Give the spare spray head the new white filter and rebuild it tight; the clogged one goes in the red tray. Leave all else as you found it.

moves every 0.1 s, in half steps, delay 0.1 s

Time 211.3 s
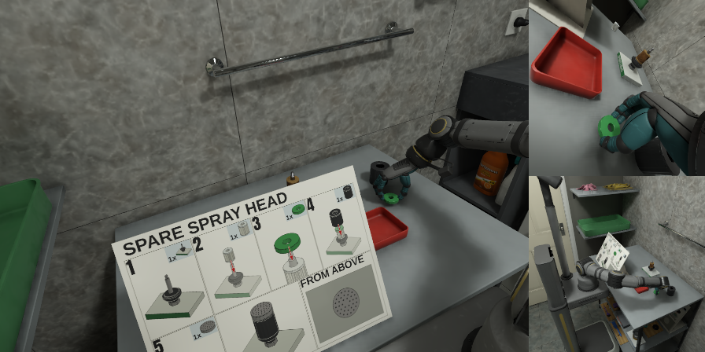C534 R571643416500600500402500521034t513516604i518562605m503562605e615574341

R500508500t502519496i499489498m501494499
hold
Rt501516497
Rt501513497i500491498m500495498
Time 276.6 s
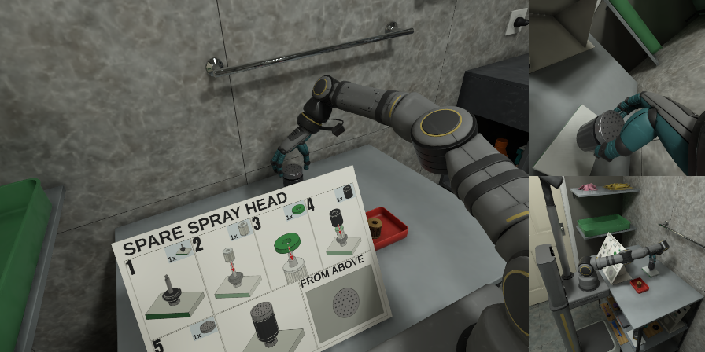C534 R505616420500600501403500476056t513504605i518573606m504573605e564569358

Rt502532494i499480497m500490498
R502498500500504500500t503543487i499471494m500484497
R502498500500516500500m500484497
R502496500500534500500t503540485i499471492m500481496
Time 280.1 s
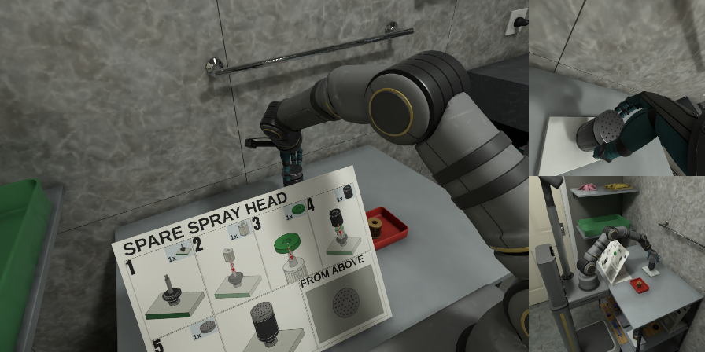C534 R505617420501600499525501597064t513501605i518577605m503577606e540539333

R502500498500374502500
R502498500500376502500
R502496502500376502500
R503492507499374504500
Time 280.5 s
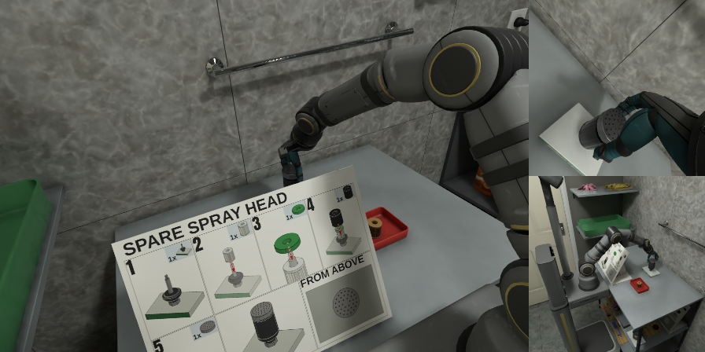C534 R505618419502600499452502588064t513501605i518577605m503577606e560536340

R505490507499374506500
R507492507499374506500
R505496505497378506500
R504500503497396504500
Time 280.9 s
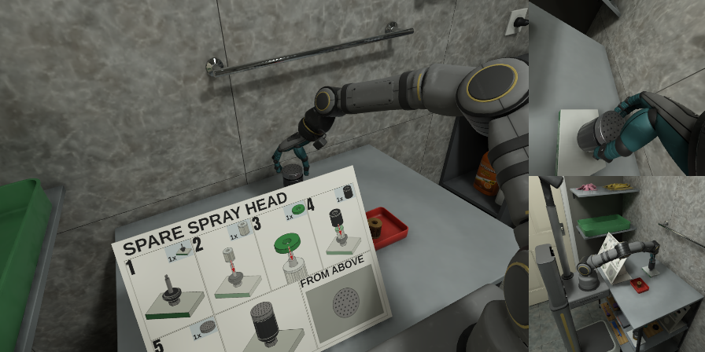C534 R505616419502600501405502531064t513501605i518577605m503577606e576553353

R502502498497420504500
R503502496498452502500
hold
hold
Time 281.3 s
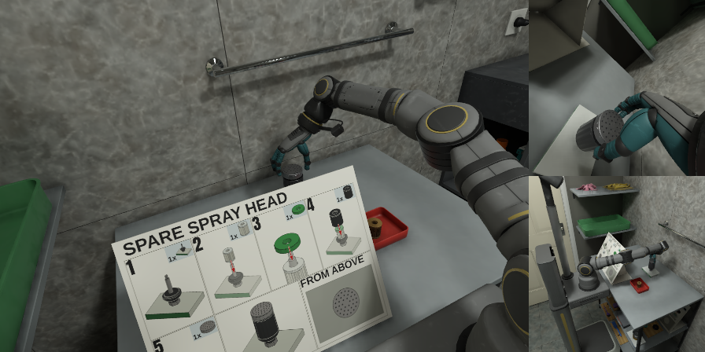C534 R505616420500600500402500479064t513501605i518577605m503577606e565569358

hold
hold
R502500500500500500500t500505500i500495500m500495500
Rt500510500i500490500m500490500
Rt500510500i500494500m500497499
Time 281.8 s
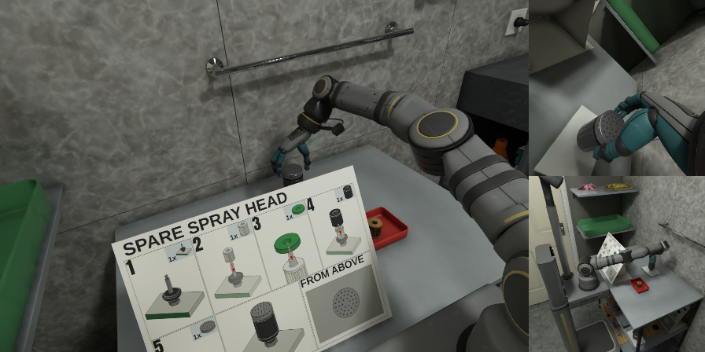C534 R505616420500600500403500476062t513502605i517577605m503577606e563570358

R500500498t499500500i501500500m500500499
Rt499500500i500499500m500499500
R502500500500502500500t501517498i500487499m500492499
R502498500500514500500t503535491i499476496m500486497
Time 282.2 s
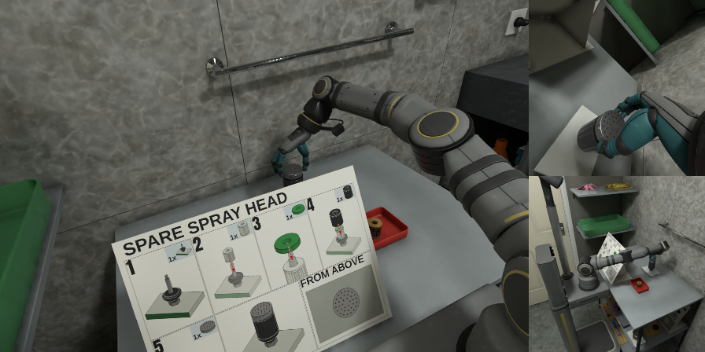C534 R505617419500600500403500476053t513507605i518573605m503573605e564570358

R502498500500532498500t504542485i499470493m501483496
R502496500500566498500t503539487i499473494m501485497e582440486
R500496500500598500500t502535488i499474494m500484497
R500496498502618500500t501529492i499478496m500487498
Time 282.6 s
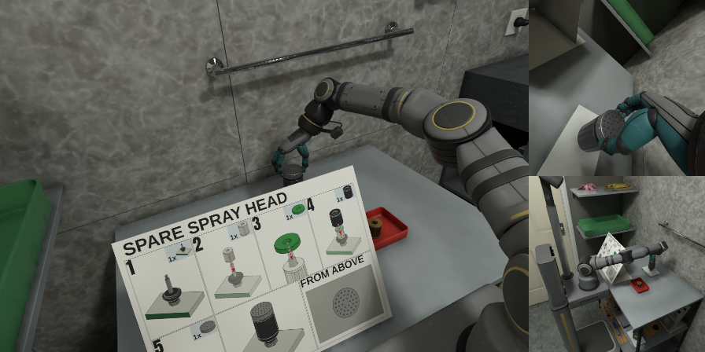C534 R505617419501600500400501493045t514512605i518570605m504570605e571565357

R500498498502624500500t500521496i499484498m500490499
R500500498500626498500t500515497i500488499m500493499
R502502498500626498500t499511499i500491500m500494500
R502500500500628500500t500508499i500493500m500495500
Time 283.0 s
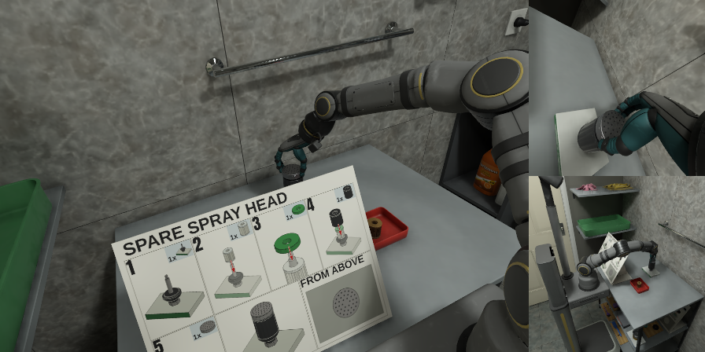C534 R505617419501600500420501560046t513511605i518570605m503570605e574545348

R504498501500628500500t501505500i500494500m500495500
R504496503502628500500t501508499i500491499m500493499
R504494503502628498500t501514498i499487498m500491498
R502496502503628496500t501523496i499481498m500488498
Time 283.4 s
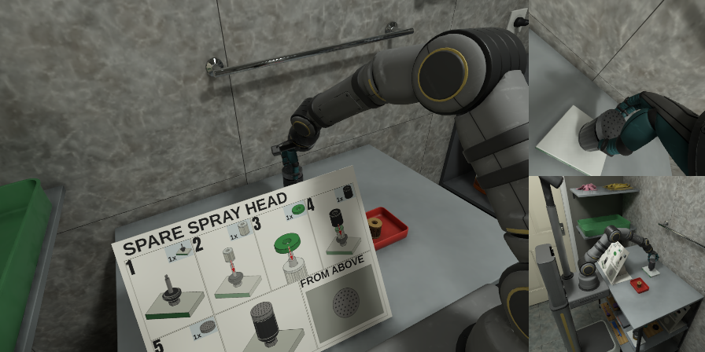C534 R505617419499600498483502599047t513511604i518571605m503571606e550535335

R502496500501624496500t500526494i499480497m500488498e421566507
R502494498501606496500t500525494i499482497m500489498
R502496498500582498500t499523495i499484497m500491498
R503496496500548498500t499521496i499486498m500492498
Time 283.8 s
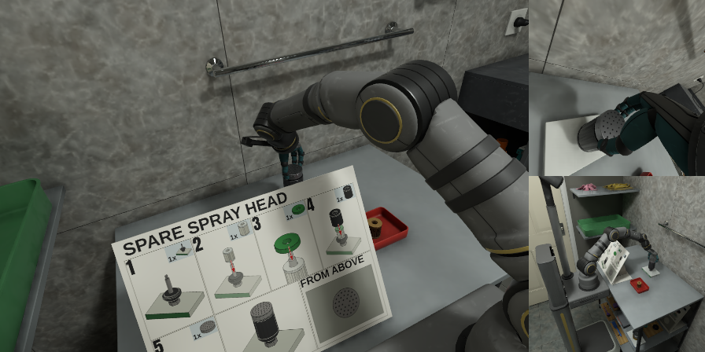C534 R505617420500600499554501584046t514511604i519569605m504569605e535544335

Rt499518497i499488499m500493499
R503494496t499515498i499490499m500494499
R503494496500500500500t499512498i499491499
Rt499510499i499492499m500495499
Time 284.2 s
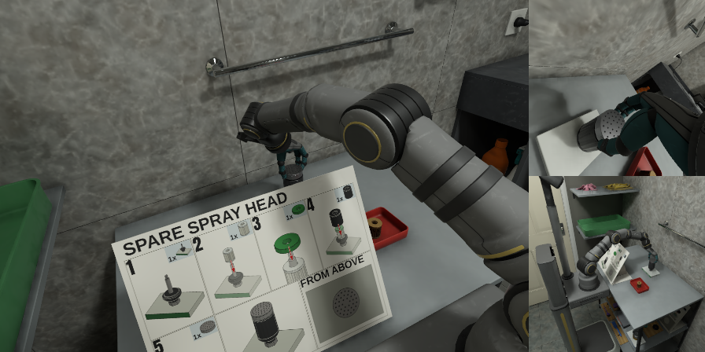C534 R505617420501600500570500571046t514511604i519570605m504570605e532550337

hold
Rt499509499i499494499m500496499
Rt500503500i500498500m500498500
R502494498500496502500t500499500i500501500m500501500
Ri500501500m500501500
R502496500500494500500t499498500i500502500m500502500
R500496500500484500500t499498500i500502500m500502500
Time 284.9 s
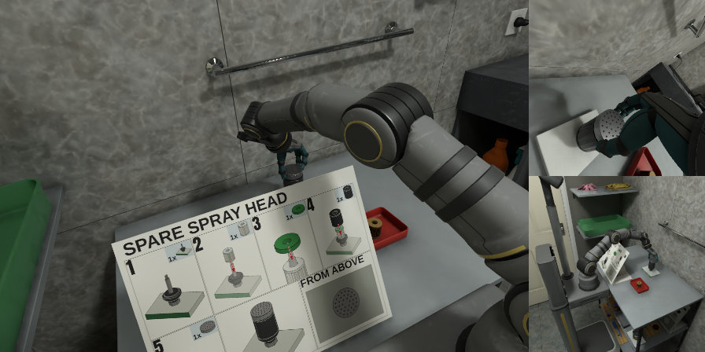C534 R505617420500600500570500572050t514508604i519571605m504571606e532549337

R500498500500466500500t499494500i500505500m500505500
R502498500500434500500t499492500i499506500m500505500
R504500499500404500500t499495500i499504500
R502498498498384500500i499501500
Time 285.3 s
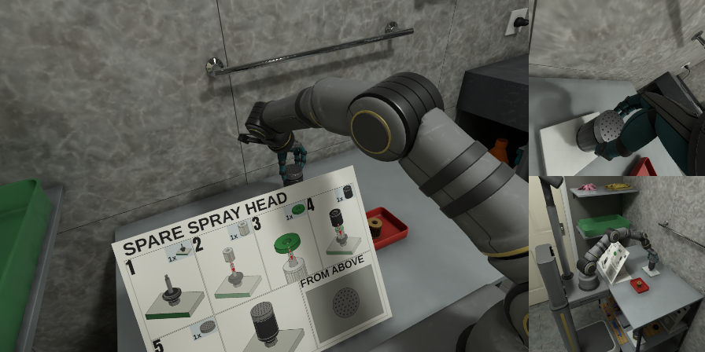C534 R505617420501600500556500583060t513503605i519576605m504575606e535545335

R503500496498376502500m499501500
R502500498498374502500
R502500498500374502500
R502498500500374502500
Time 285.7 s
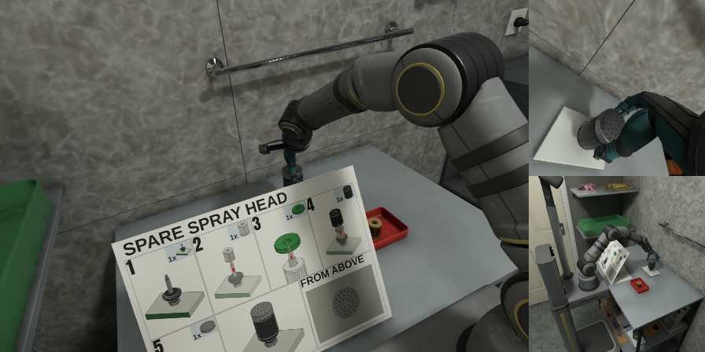C534 R505617419501600499488502599063t513501604i518577605m503577606e548535334

R502496502500374502500e653566583
R503492507499374504500
R505488507499374506500
R507490507499374506500
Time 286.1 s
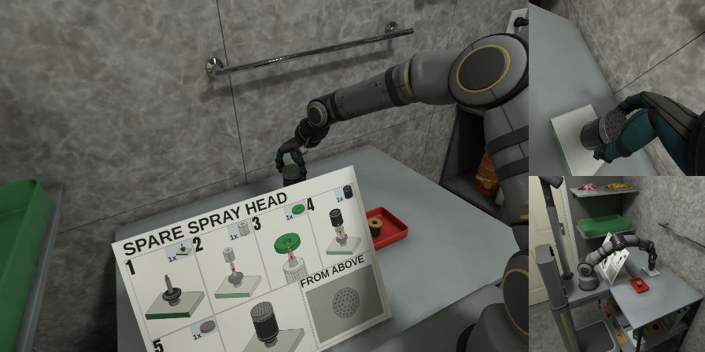C534 R505618418503600499423503564064t513501604i518577605m503577606e571543347

R505494505499378506500
R504500503497394504500
R502502500497418504500
R503504496498450502500
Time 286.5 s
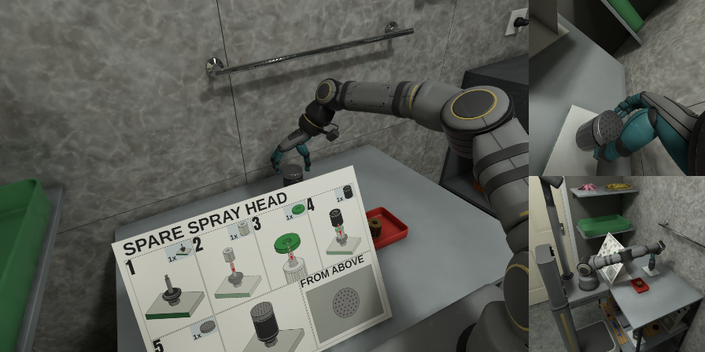C534 R505616420501600501400501497064t513501604i518577605m503577606e572564357

R503502496
hold
hold
hold
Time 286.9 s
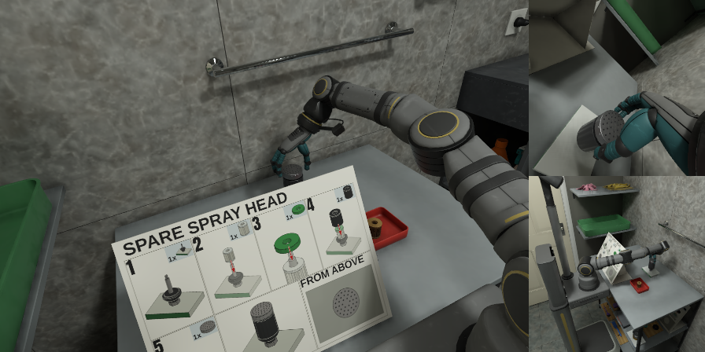C534 R505617419500600500403500475064t513501604i518577605m503577606e563570358

Rt500506500i500494500m500495499
R502498500t500510500m500490499
Rt500505500m500495500
Rt500504500i500499500
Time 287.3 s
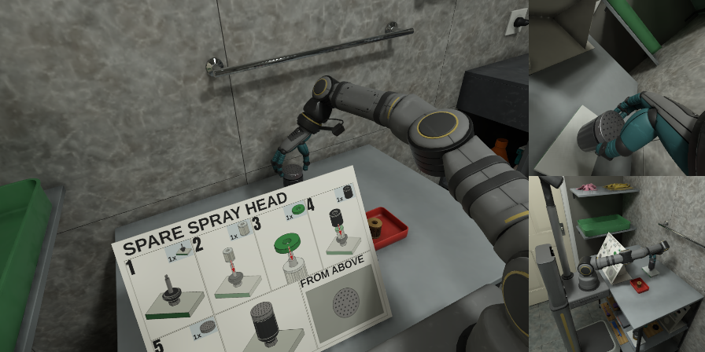C534 R505617419500600500403500476053t513507605i518573605m503572605e563570358

Rt500506500i500495500m500498500
R502498500498504500500t501524497i500484499m501491499
R502498500498516500500t503538489i499473495m501485497
R500498500500534500500t504542485i499470493m501483496
R500496500502566500500i499470493m500483496
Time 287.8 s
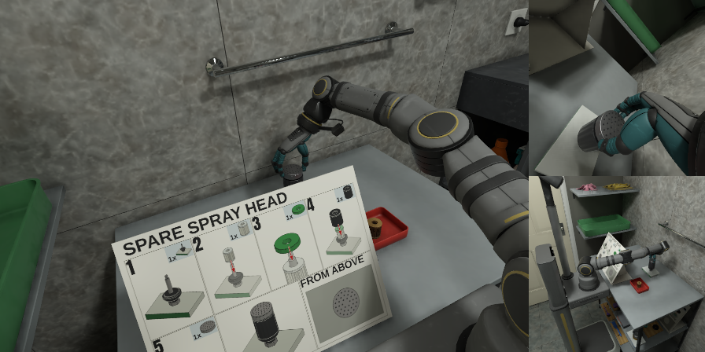C534 R505617419500600499402500478046t513511605i518570605m504570605e564570358

R500494500502596498500t502535489i499474495m500485497
R500496498500618500500t500529492i498479496m500489498
R500498498500626500500t499521496i498485498m500492499
R500500498500628500500t499515497i498489499m500494499
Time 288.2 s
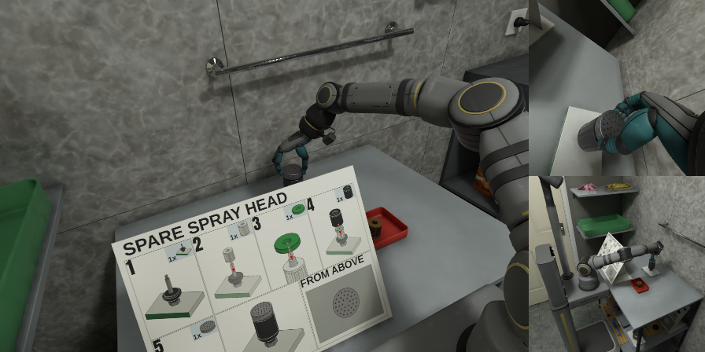C534 R505617419501600500404502527045t514511605i519569605m503569605e576556354

R502500498500626498500t500511498i499492499m501495499
R504500499502626498500t500508499i499494500m501496500
R504496501502626500500t500505500i499494500m501496500e362456424
R504494503502628500500t500507500i499491500m500494500
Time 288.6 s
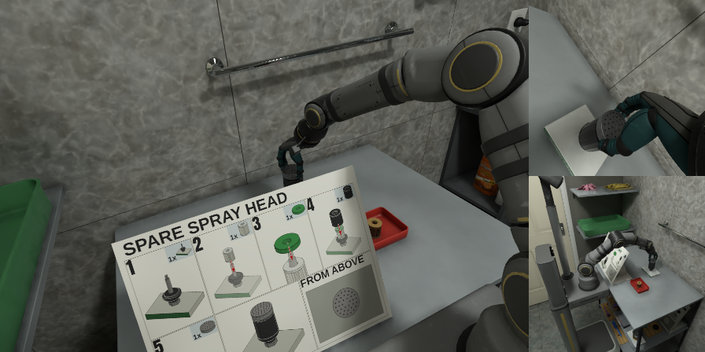C534 R505617419501600498448502585047t513512604i518571605m503571605e562537341

R504494503502628498500t501514498i499487499m500492499
R504496503503628496500t501523495i499481497m500489498
R504496501503624496500t501529492i498478496m500488497
R504496499501606496500t500528494i498480497m500489498
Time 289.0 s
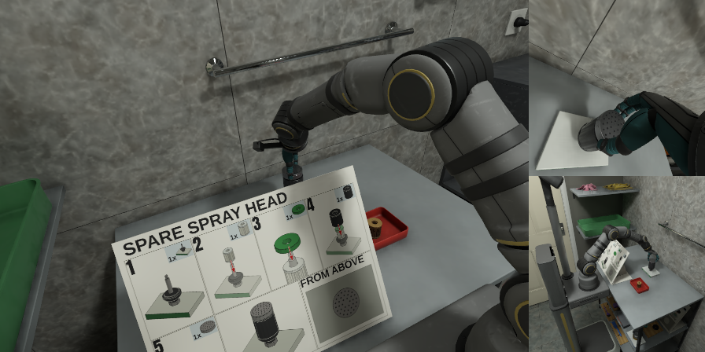C534 R505617420499600499521502598046t514511605i519570605m503570606e542538334

R504494499501582496500t500525495i498483498m500491498
R505494497500550498500t499520496i499486498m501493498
Rt498516498i499489499m501495499
Rt498511498i499492499m501496499
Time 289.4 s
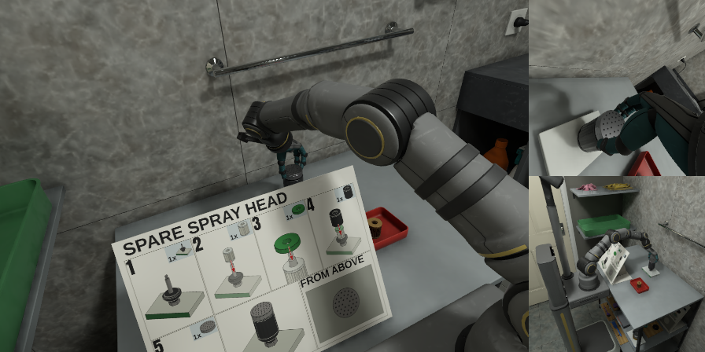C534 R504617420500600500568500573046t515511605i518569605m503569605e532549337

Rt497509499i499493500m500497500
Rt497508499i499494499
Rt498508500i499494500
Rt500503500i500498500m500499500
R505496497498496500500t501500500i500501500m500500499
Rt500499500i500501500m500501500
R502498498500496500500t499498500i500502500m500502500
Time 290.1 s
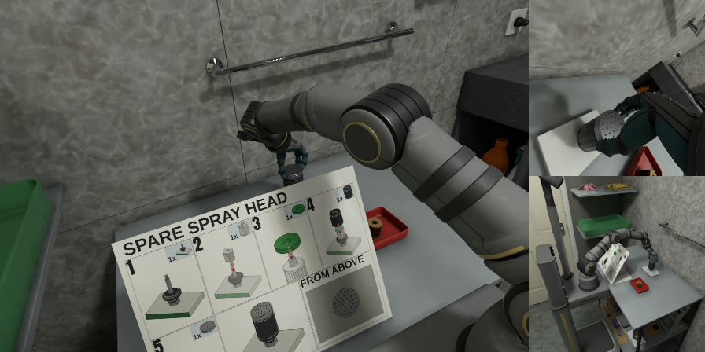C534 R505617420500600500571500571049t515509605i519571605m503570606e532550337

R502498498500484498500t499498500i500502500m500503500
R502500498500466498500t499494500i499505500m500506500
R502500500500432500500t499493500i499506500
R502500500500404502500t499495500i499503500
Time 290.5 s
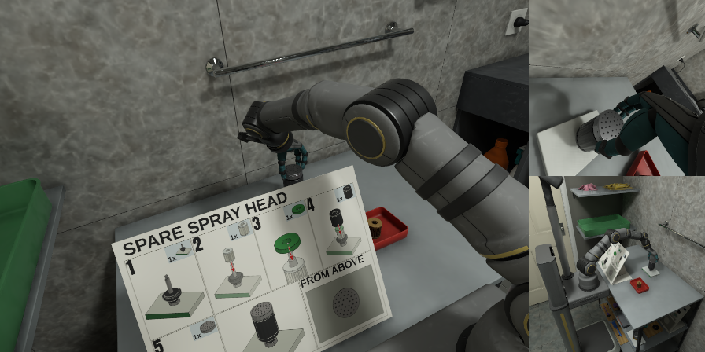C534 R505617419501600500564500577055t515506605i519574605m503574606e533547336

R502498498498384502500t499498500
R503498496498376502500
R502500498498374502500e611468528
R502500500500374502500t499500500
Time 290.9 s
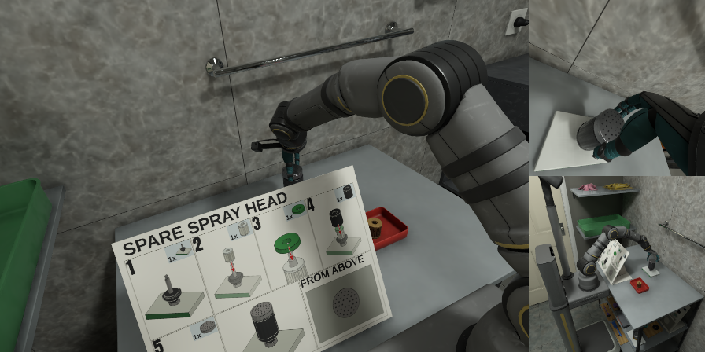C534 R505617419501600499507501600063t514501605i518577605m503577606e544536333

R502500500500374502500
R502496502502374502500
R501492504501374504500
R503488507499374506500
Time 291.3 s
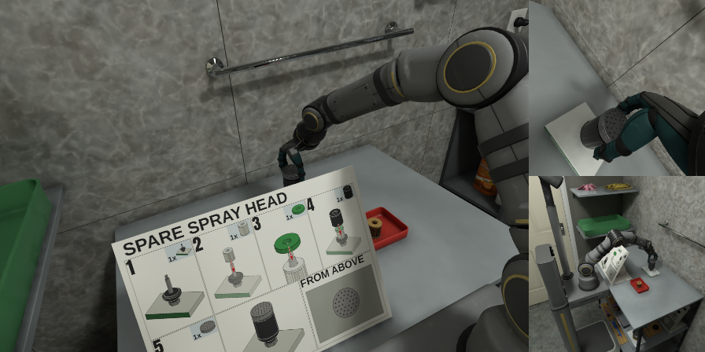C534 R505618418503600499437503577064t513501605i518577605m503577606e565539343

R505490507497374506500
R505494505497378506500
R504500503497394504500
R502502498497418504500
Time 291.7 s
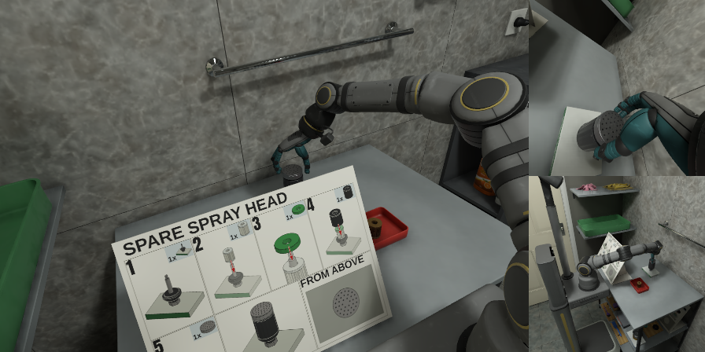C534 R505616420502600500401502514064t513501605i518577605m503577606e575559355

R503502496498450502500
R503502496
hold
hold
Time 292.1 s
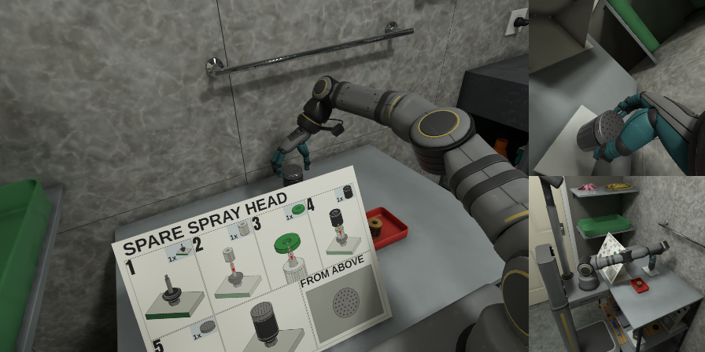C534 R505617420500600500403500476064t513501605i518577605m503577606e563570358

hold
R502498500t500501500i500498500m500498500
Rt500507500i500492500m500492500
R502496502t500505500i500499500m500497500
Rt500511500i499494500m500497499
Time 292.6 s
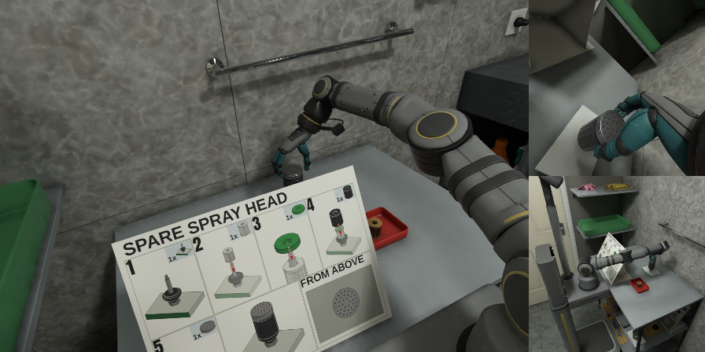C534 R506617419500600500403500476057t513504605i518573606m503573606e563570358

Rt501524497i499485499m500493498
R502498500500502500500t503538490i499474496m500487497
R502498500500516500500t503538488i499472494m500486497
R500496500500534500500t504541484i499468491m501481496
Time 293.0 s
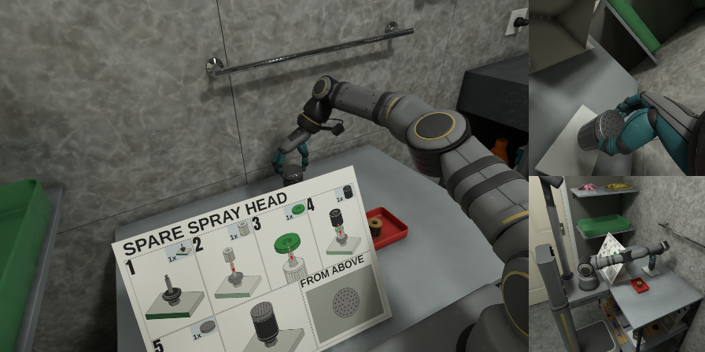C534 R506617420501600500403501476046t513512605i518571606m503571605e562570358

R500494500500568500500t504538486i499470492m501482496e589436485
R500494498502596500500t503532490i499475495m501485498
R500494498502618502500t502525494i498481497m500489498
R501498496502624502500t501518497i498487499m500493499
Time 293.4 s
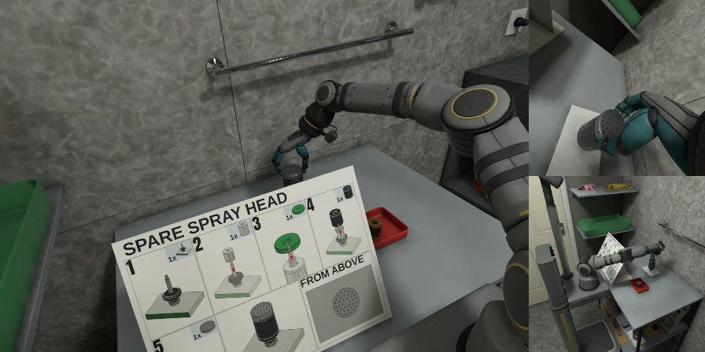C534 R505617420502600500402502518045t513511605i519569605m503569605e574561356

R501500496500626502500t500513498i498491499m501495499
R502500498500626500500t500509499i499493500m501496500
R502498498500628500500t501506500i499494500m501496500
R502496500502628500500i499494500
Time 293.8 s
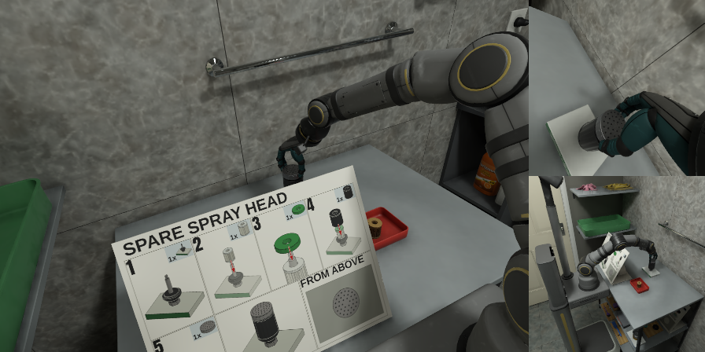C534 R505617419501600498440502580047t512511604i518570605m503571605e569540345

R502494502504628501500t502510499i499490499m500493499
R502494502504628499500t502519497i499485498m500490499e387520462
R502494502505628497500t503529493i498478496m501487498
R502494502503624496500t502529493
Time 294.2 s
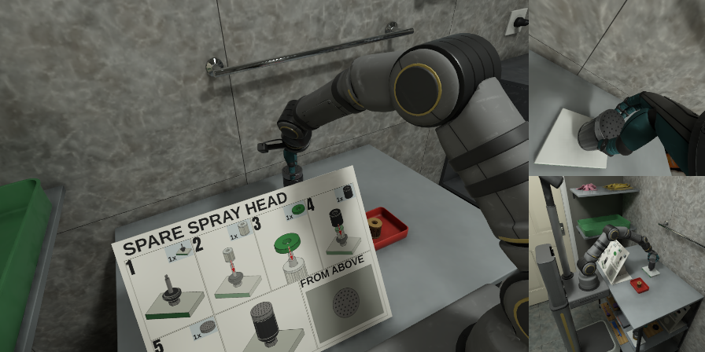C534 R505617419499600498512502599046t513511605i519570605m503569605e545536334

R502494500503606496500t501526494i498481497m501490498
R500494500502582498500t500523496i499485498m501492499
R502494498502548498500t500519497i499488499m501494499
Rt500515498i499491499m501496499
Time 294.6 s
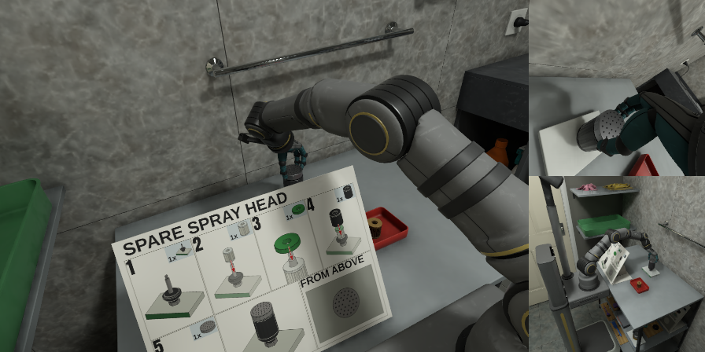C534 R505617420500600499567501575046t513510605i518569605m503569606e534547336

R502494498t500511499i499493499m500496499
Rt500508499i499494499m500497499
R502494500500500500500t500510499i499493499
Rt500516498i499489499m501495499
Rt501522496i499485498m501492498
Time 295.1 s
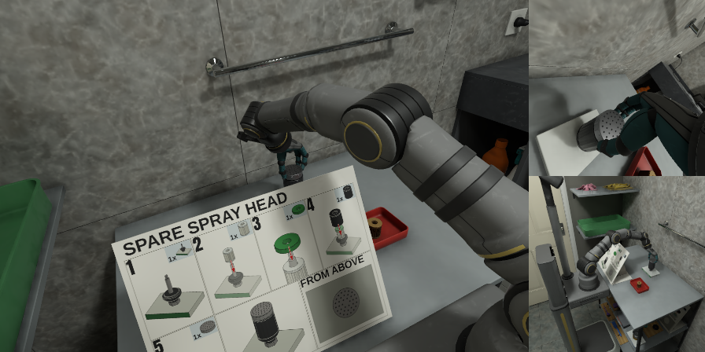C534 R505617420500600499570500571047t513510605i518570605m503569606e532550337

R502494498t501524495
Rt501523496
Rt501520497
Rt501514498i498490499m500495499
Rt500505500i499497500m500498500
R502496500502498500500t500499500i500501500m500501500
Rt500499500i500501500m500501500
R502496500500496500500t500499500i500502500m500502500
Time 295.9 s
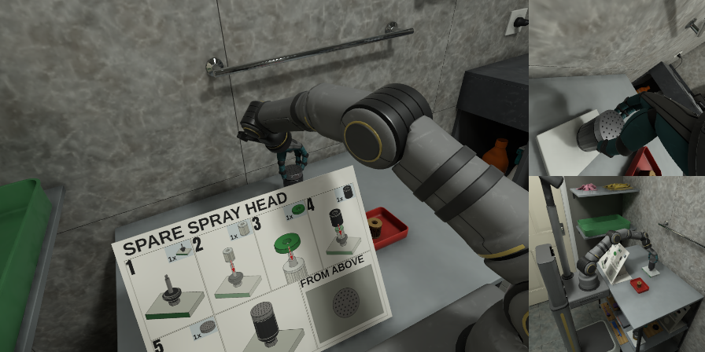C534 R505617420500600499570500571049t513509605i518570605m503570606e532550337

R502498498500486500500t500499500i500502500m500503500
R502498498500468500500t500495500i500505500m500506500
R502500498500434500500t500492500i500507500m500507500
R502500500500404500500t500494500i499504500m500504500
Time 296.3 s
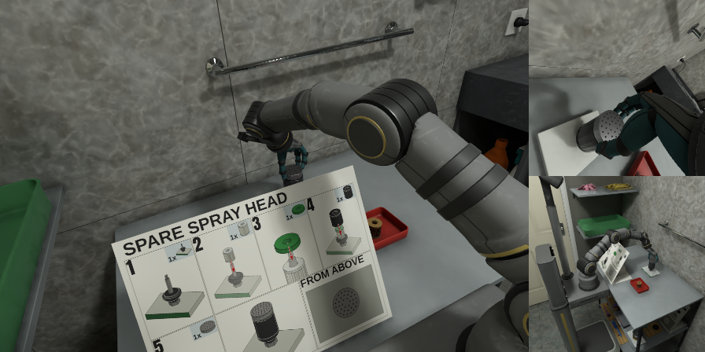C534 R505617420500600500564500577054t513506605i519573605m503573606e533547336

R502500498500382500500t500497500
R502500498500376502500
R505500497498374502500t500501500
R504500499498374502500
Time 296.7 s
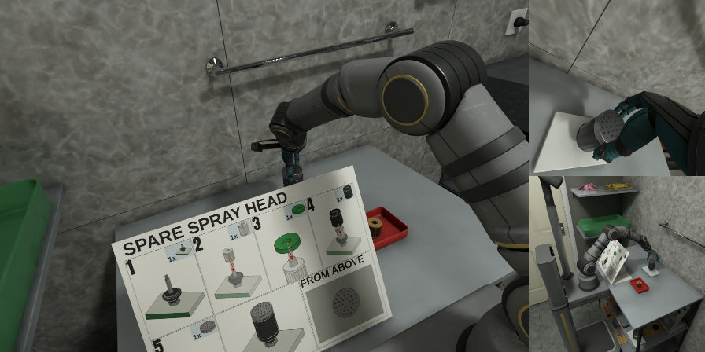C534 R505617419501600499507501600064t513501605i518577605m503577606e544537333

R504498501500374502500
R502496502500374502500e651568582
R503492505501376504500
R505490507499376506500
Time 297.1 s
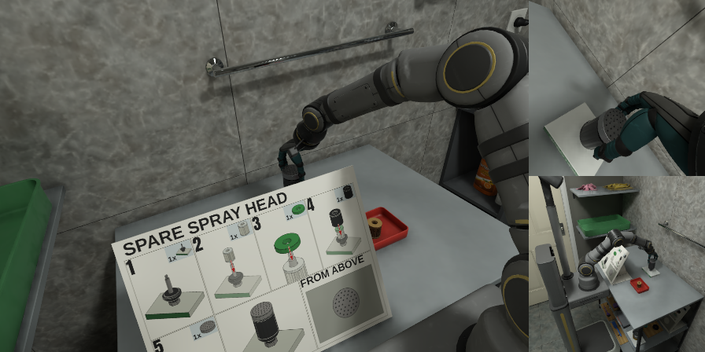C534 R505618418503600499436503577063t513501605i518577605m503577606e566539343

R507490507499374506500
R505496507497376506500
R504500503497394504500
R502504500497418504500
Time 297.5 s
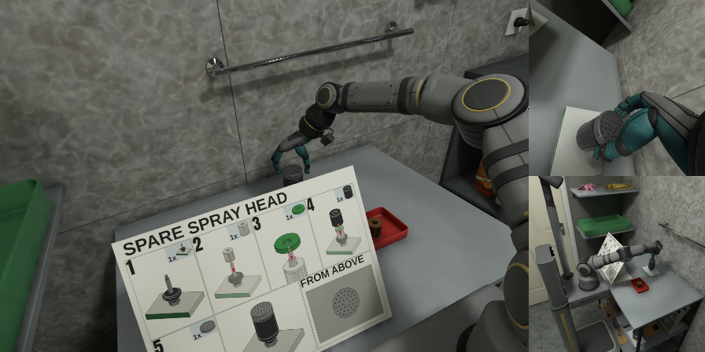C534 R505616420502600501401501513063t513501605i518577605m503577606e575559355

R503502496498452502500
R503502496
hold
hold
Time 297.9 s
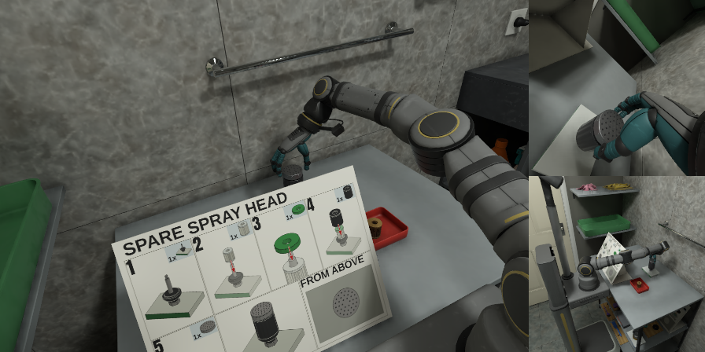C534 R505617420500600500403500476063t513501605i518577605m503577606e563570358

hold
Rt500502500i500497500m500497500
R502500498t500507500i500492500m500492500
Rt500503500i500498500m500499500
Rt500518499i500489500m500494499
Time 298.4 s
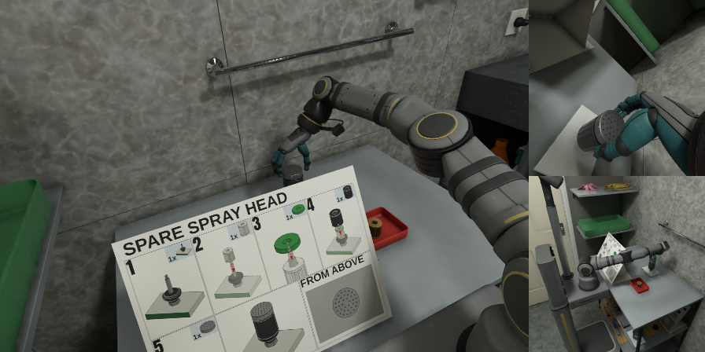C534 R505617420500600500403500476058t513503605i518574605m503574606e563570358

Rt502532494i500480498m501490498
R502498500500502500500t503542487i499471494m501485497
R502496500500514500500
R500496500500532498500t503539486i499470492m500482496
